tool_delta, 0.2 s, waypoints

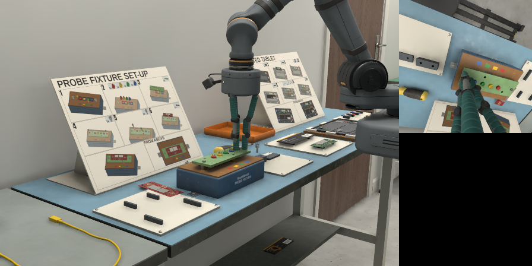R 108 341 1336, 0 100 0, 39 0 -92, 14. Base. Camera 429, 0 23 97, 100 -1 0

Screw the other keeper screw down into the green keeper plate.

R500500497500500477501
